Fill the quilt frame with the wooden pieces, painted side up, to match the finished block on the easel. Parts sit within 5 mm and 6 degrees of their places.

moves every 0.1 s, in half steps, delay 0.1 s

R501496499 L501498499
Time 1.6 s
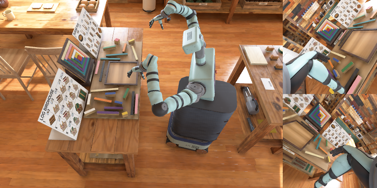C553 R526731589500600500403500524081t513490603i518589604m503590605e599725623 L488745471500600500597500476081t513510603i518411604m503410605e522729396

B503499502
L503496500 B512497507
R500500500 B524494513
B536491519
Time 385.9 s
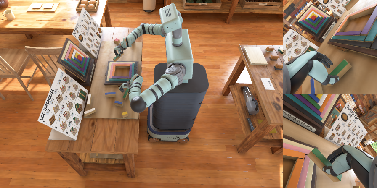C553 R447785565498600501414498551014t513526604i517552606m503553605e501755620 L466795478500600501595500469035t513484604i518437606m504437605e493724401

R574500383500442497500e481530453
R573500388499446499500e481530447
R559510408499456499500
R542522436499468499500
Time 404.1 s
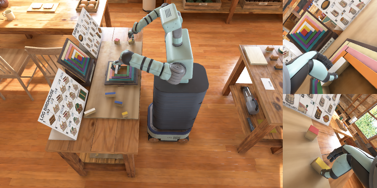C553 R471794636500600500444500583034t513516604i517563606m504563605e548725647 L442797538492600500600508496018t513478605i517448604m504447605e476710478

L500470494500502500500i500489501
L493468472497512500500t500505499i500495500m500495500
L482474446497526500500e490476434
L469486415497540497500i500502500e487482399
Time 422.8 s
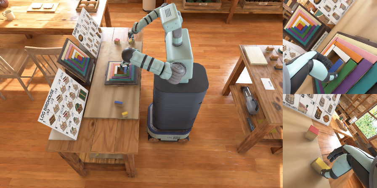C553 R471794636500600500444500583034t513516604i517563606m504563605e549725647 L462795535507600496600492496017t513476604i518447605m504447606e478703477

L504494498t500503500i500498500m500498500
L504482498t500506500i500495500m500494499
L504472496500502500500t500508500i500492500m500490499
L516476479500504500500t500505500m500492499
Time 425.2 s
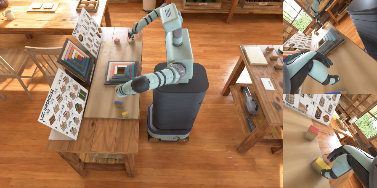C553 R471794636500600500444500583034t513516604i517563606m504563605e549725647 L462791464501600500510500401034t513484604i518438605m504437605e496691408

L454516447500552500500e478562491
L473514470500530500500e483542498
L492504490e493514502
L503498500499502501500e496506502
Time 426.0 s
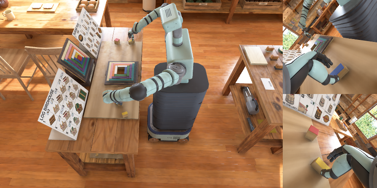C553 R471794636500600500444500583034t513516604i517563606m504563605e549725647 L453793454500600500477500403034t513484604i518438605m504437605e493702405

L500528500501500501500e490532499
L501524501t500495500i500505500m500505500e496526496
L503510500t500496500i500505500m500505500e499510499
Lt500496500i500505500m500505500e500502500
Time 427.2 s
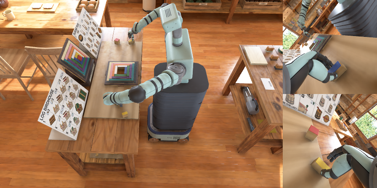C553 R471794636500600500444500583034t513516604i517563606m504563605e549725647 L453798455500600500477500403015t513475604i517448605m504448605e492707405

L503492500m500506498
L502482504i500512496
L502470513500498500500
L502450542500496500500
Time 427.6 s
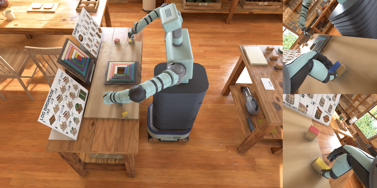C553 R471794636500600500444500583034t513516604i517563606m504563605e549725647 L453796456500600500477500403015t513475604i517448605m504448605e492706405

L500428581500494500500
L498440606500490500500
L498474618500490500500
L497494619500490500500
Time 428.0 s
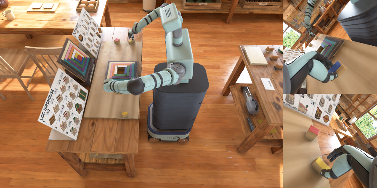C553 R471794636500600500444500583034t513516604i517563606m504563605e549725647 L452784474500600500483500402015t513475604i518448605m504448605e490697411

L497498619503490500500
L497496619503490500500
L500498619501488501500
L499498620501488501500
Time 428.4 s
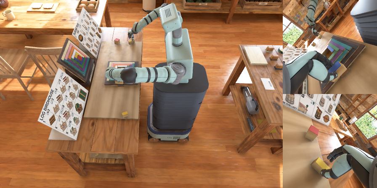C553 R471794636500600500444500583034t513516604i517563606m504563605e549725647 L452784501501600499490499400015t513475604i518448605m504448605e481696429

L499498620501490501500
L499498599503492503500
L499502572503492503500
L501504541
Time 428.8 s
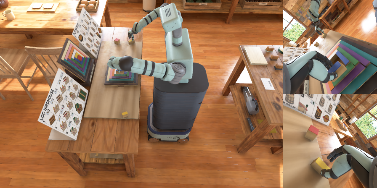C553 R471794636500600500444500583034t513516604i517563606m504563605e549725647 L451785525501600500497500400015t513475604i518448605m504448605e476695450

hold
hold
hold
R501516499t500501500i500498500m500499500 L504510498502502510500
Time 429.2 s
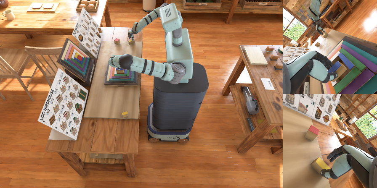C553 R471794636500600500444500583034t513516604i517563606m504563605e549725647 L451785528500600500499500400015t513475604i518448605m504448605e476696455

R503532500500498500500t500505500i500494500m500495500 L508520500504502517500
R503522500 L511514499
R503504497i500494500m500495500 L510502498
R503496497t500504500i500494500m500495500 L503500497500502492500
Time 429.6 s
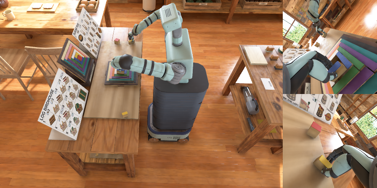C553 R471799636500600500444500583026t513520604i517558606m504558605e549730647 L452789529493600502498502400015t513475604i518448605m504448605e476697455

Rt500504500i500494500m500495500 L497502494501502484500
Rt500504500i500494500m500495500 L494506495499500489500
Rt500504500i500494500m500495500 L497510497
Rt500499500i500499499m500495500 L500522500492500500500
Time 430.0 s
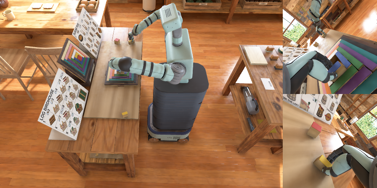C553 R471799636500600500444500583017t513523605i517552606m504553605e549730647 L452790528501600501497501400015t513475604i518448605m504448605e475700454

Rt500504499i500496498m500499499 L500530503484500499500
Rt501511497i500492497m500498499 L503520503489500501500
Rt502519494i500489496m500497498 L503504500
R503494497t502520494i500488496m500496498
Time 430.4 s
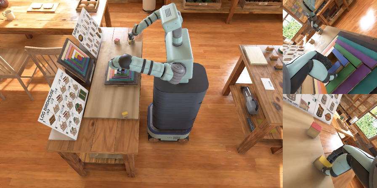C553 R471799636500600500444500583016t513523604i518551605m504552605e549730647 L452795529501600494497494400015t513475604i518448605m504448605e475701460

R501490496m500495498
R501480499i499488496
R501474499t502517495
R501482499
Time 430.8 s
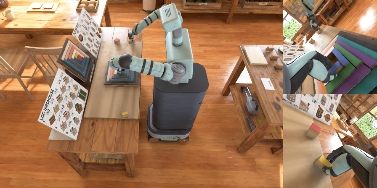C553 R471796636500600500444500583015t513524604i518551605m504552605e549728647 L452795529500600494497494400014t513475604i518448605m504448605e475701461

hold
hold
hold
R497480470500492500500 L503500494t500492498i500506498m500503499
R489464438500484500500 L502500491500500500500t500499500i500501500m500501500
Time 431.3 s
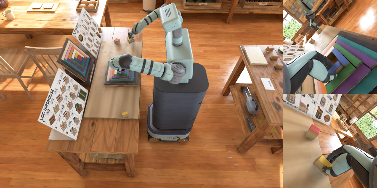C553 R471795636500600500444500583015t513524604i518551606m504552605e549727647 L452795529500600494497494400014t513475604i518448605m504448605e475701461

R480450406500474500500 Lt500501500i500499500m500499500
R475444382500468500500 Lt500502500i500499500m500498500
R473462372500466500500 Lt500503500i500498500m500498500
R473486372500464500500 L503496497t500504500i500498500m500497500
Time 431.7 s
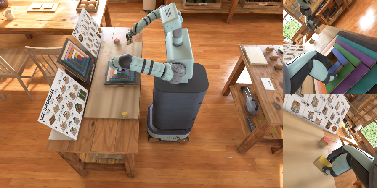C553 R466786617500600500430500571015t513524604i518551606m504552605e542731646 L452795528500600493497493400018t513476604i518446606m503446605e475701460

R473496372500464500500 L501482499t500510501i500491500m500492500
R476496372499464499500 L503470494
R476496372497464500500 L509474470501496501500t500505501i500494500
R476496372499464501500 L511484440501492501500t499501500
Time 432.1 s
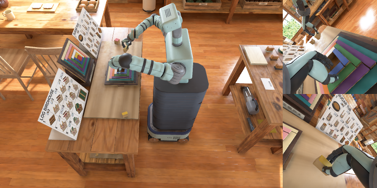C553 R460785589501600501413500550015t513524604i518551606m504552605e523747639 L451792528500600493497493400032t513483604i518439606m503439605e475698460

R475496369499464501500e420550424 L517492407503490500500
R474496371500464500500e425544419 L520496383503488500500
R476496372499464499500e431534415 L521498373501486501500
R476498378497466500500 L522498374500486500500
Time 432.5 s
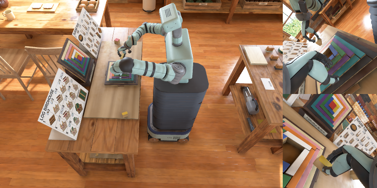C553 R453784561500600501403500524015t513524604i518551606m504552605e504757622 L454791509500600495505495400035t513484605i518437606m503437605e478693443

R481502405499474501500 L524498376501486499500
R487502434499482501500 L522498374501488499500
R496502466497490500500 L522498374500488500500
L521498376500486500500
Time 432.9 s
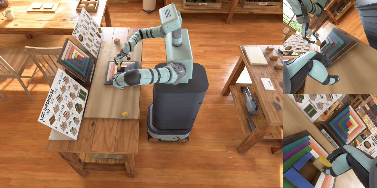C553 R448785539500600502400500503015t513524604i518551606m503552605e494760607 L458791481500600497516497401034t512484604i518437606m503437605e487692419

L521498376501486499500e578518406
L521498376501486499500e590528407
R501498501499500501500 L521498376500486500500e602538412
L521502379500486500500e600546426
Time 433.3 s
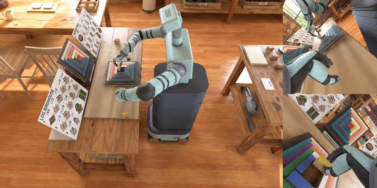C553 R448785538500600500400500502015t513524604i518551606m503552605e494761607 L462790454499600500526500404035t512484604i518437606m503437605e506695397

R501496501 L516510399500488500500e573540453
Rt503518494 L512518430499492499500e538532476
L505512464
hold
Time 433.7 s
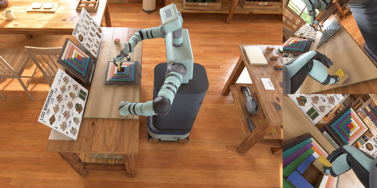C553 R448785538500600500400500502015t513524604i518551606m503552605e494761607 L466793432499600501534501406034t512484604i518437606m503437605e523704385

hold
hold
hold
hold
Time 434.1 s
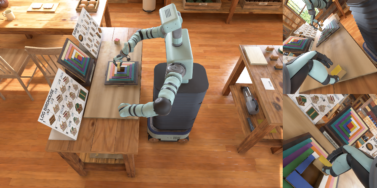C553 R448785538500600500400500502014t513524604i518551606m503552605e494761607 L466794431500600500535500406034t512484604i518437606m503437605e523704384

L503498503
R502498504 L503498506
hold
R503496503
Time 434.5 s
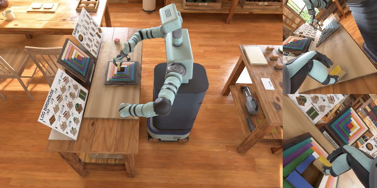C553 R448785538500600500400500502014t513524604i518551606m503552605e494761607 L466794431500600500535500406034t512484604i518437606m503437605e523704384

hold
hold
R501510499509502502500 L501514501t500494500i500506500m500505500
R500522494517504505500 L500528503
R500516492513504504500 L501520501i500506500m500505500
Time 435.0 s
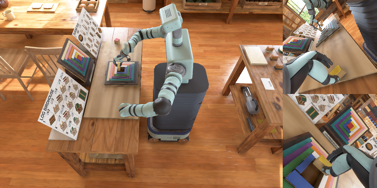C553 R448786538499600503400499502014t513524604i518551606m503552605e494761606 L466795431500600500535500406033t512484605i518438606m503438605e522705384

R500504492503502500500 Lt500495500i500507500m500505500
R501500501490500499500 L501496501t500496500i500506500m500505500
R502502510483500501500 L503494503500500500500t500496500i500507500m500505500
R502504510487500502500 Lt500498500i500503500m500506500
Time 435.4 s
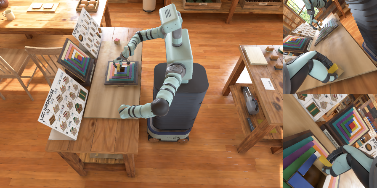C553 R447789537498600506400498504014t513524604i518551606m503552605e493763604 L466799431500600500535500406019t513477605i518446606m503445606e521706385

R500508506 L500496503t500501500i500501499m500506500
R503520503499500510500 Lt501495499i499505498m500501499
R504528501499500516500 Lt501487496i499509497m500502498
R506518503501500511500 Lt502480493i499512496m500503497
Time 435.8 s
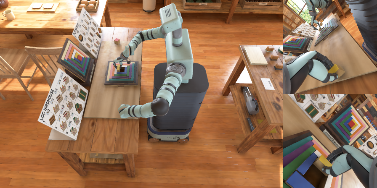C553 R447792538495600500400495504014t513524604i518551606m503552605e497765607 L465798431500600500535500406017t513478605i518449605m503449606e520706385

Lt502480494i499512496m500505498
L503494503i499513495
R503498500 L501490501t501482494
L501482501
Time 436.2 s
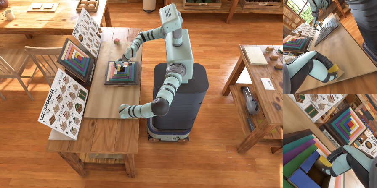C553 R447795538490599501401490504014t513524604i518551606m503552605e499767607 L466798431500600500535500406015t513475604i517449606m503448605e520706385

L504476501
L504482501
hold
L501496501
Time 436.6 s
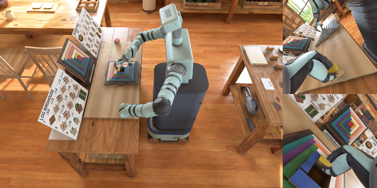C553 R447795538490599501401490504014t513524604i518551606m503552605e499767607 L466795431500600500535500406015t512475604i517449606m503448605e522705384

hold
Rt501513496i499490497
R497496503t500505499i500497499m500498499
R493496502t500499500i500501500m500501500 L502494507
Rt500499500i500502500m500502500 L499482531500502500500
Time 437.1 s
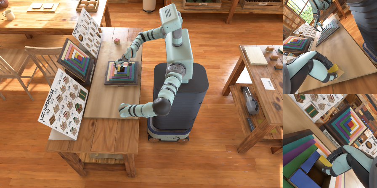C553 R447795538490599501401490504015t513524604i518551606m503552605e499767607 L466795431500600500535500406015t512475604i517449606m503448605e522705384

Rt500499500i500502500m500502500 L494466560500506500500
Rt500498500i500502500m500503500 L492452592500510500500
R502494504t500495500i500507500m500506500 L490446615500512500500
R503482503t500490500i500512500m500511500 L489462625500512500500
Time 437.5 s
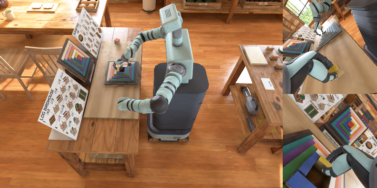C553 R446795538490599501401490504020t513522605i518554606m503554605e498767607 L464789443500600500530500405015t512475604i517449606m503448605e517702387

R500470506t500485500i500516500m500515500 L489486628501512501500
R497476530499504499500i500514499m500513500 L490496626501510501500e409490574
R494488560499508499500m500509500 L489496625501510501500e412490588
R492496592499512499500 L490496626503512500500
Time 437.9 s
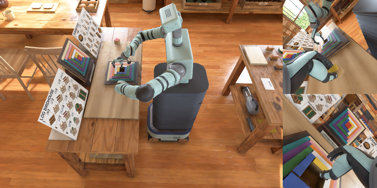C553 R446791541490600500401490506047t513509605i518569606m503569605e498765609 L462784471500600499522499402015t512475604i517449605m503448605e499696401

R488498617498514496500 L490498626501512501500
R486496625498514496500 L489496628501512501500
R486496625500516497500 L490496626501512501500
R486496625500518497500e552454561 L489498625501512501500
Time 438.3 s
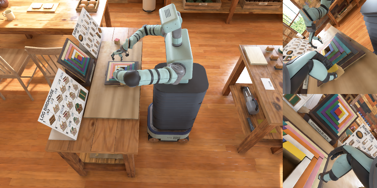C553 R443791565493600499401493515054t513506605i518573605m503573605e509759625 L459784499500600499513499401015t512475604i517449605m503448605e483694424

R486498625501516496500 L487498624501512501500
R485498624501516496500 L489498622503512500500
R485496624500516497500 L490498618503510500500
R486496622500516497500 L490500594503508503500
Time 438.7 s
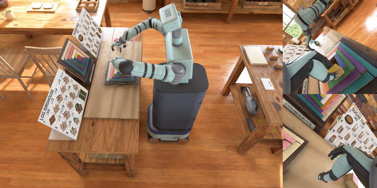C553 R440791593496600500404496528054t513506605i518573605m503573605e520749637 L457784527501600499503499400015t512475604i517449605m503448605e476698448

R487496624500516497500 L495502565503506503500
R487494621500516497500 L497500533
R487494615503516497500 L499500507
R490498594503514497500 L500498497
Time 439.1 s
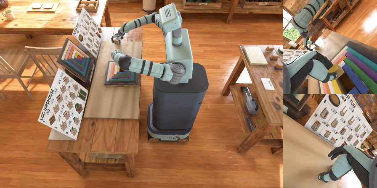C553 R437791621499600499408499539054t513506605i518573605m503573605e528742642 L455785542500600499498499400015t512475604i517449605m503448605e474703460

R495502565501510499500
R497500533
R500498508
hold
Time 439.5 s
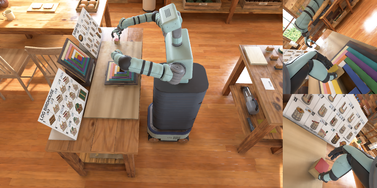C553 R435791637500600499411501546054t513506605i518573605m503573605e529740642 L455785542500600500499500400015t512475604i517449605m503448605e474703460

hold
hold
hold
R501496496 L503496497
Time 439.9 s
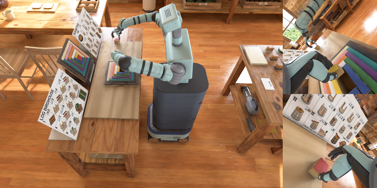C553 R435791637500600500411500546054t513506605i518573605m503573605e529740642 L455785542500600500499500400015t512475604i517449605m503448605e474703460

L503498494
R501494496
hold
R503496497 L501496499
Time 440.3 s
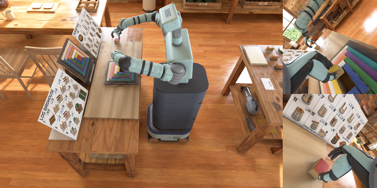C553 R435791636500600500411500546054t513506605i518573605m503573605e529741642 L455785542500600500499500400015t512475604i517449605m503448605e474703460

hold
R504508498t500505500i500494500m500495500 L499498499502498491500
R507530498 L494504500503496476500t501483495i500513496m501506497
R507532498t500505500i500494500m500495500 L493508499504496469500
R504516498t500505500i500495500m500495500 L491508498503498473500
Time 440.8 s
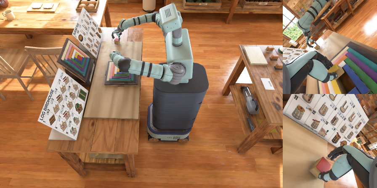C553 R435795636500600500411500546048t513509605i518569605m503570605e529742642 L454786542509600501500501400015t512475604i517449606m503448605e473708459

Rt500504500i500495500m500495500 L493506499502500483500
Rt500504500i500495500m500495500 L496502499
Rt500504500i500496500m500495500 L501498499501498511500
R501494499t500499500i500501500m500495500 L513502498499498534500
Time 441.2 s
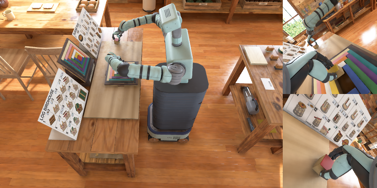C553 R436797636500600500411500546038t513513605i518563605m503564605e529743642 L453788542523597502501502400015t511476605i518450606m504448605e472716459

Rt500502500i500499500m500499500 L517504499500500535500t502481494i500511496e507458501
Rt500510498i499495499m500498499 L514506499502502518500
Rt501518496i499490498m500496498 L507516498506500505500
Rt501519496i499489498m500494498 L504532496513500501500
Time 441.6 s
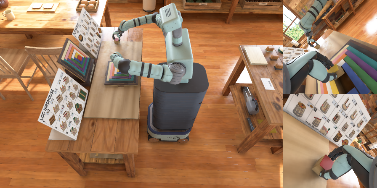C553 R436797636500600500411500546037t513513605i518562605m503562606e529743642 L455789543503600503501503400015t511476604i519450606m504448605e473709459

Ri500488498m500492498 L503530494514500499500
R503492497 L503514494t504482494
R504484498
R504476498
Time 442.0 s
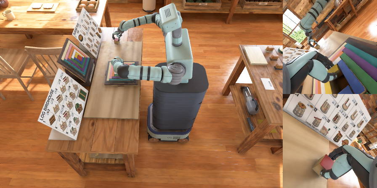C553 R435797636500600500411500546034t513515604i518562605m503562605e529743642 L455795542503599511501511401015t511476604i519450606m504448605e472716455

R504478498
R501486499
hold
hold
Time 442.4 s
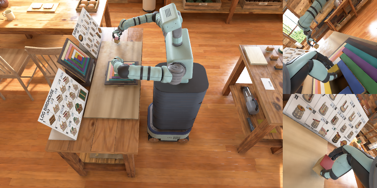C553 R436794636500600500411500546034t513515604i518562605m503562605e529741642 L455795542503599511501511401015t512476604i519450606m504448605e472716455

hold
L501496501t502491498i499506498m500503499
R504494493 L502496504t499500500i500501500m500501500
R509482470500496500500 Lt500501500i500499500m500499500
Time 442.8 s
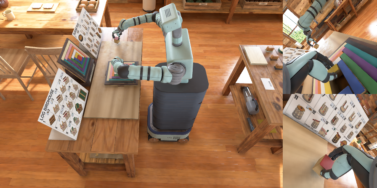C553 R436793636500600500411500546034t513515604i518562605m503562605e529741642 L455795543503599511501511401015t512476605i519450606m504448605e472716455

R514466440500492500500 Lt500501500i500497500m500498500
R521448406500488500500 L503496500t501500499i500496500m500497500
R526442380500486500500 L503494500t501501499i500496500m500496500
R528460368500484500500 L503482497t501507500i500489500m500491500
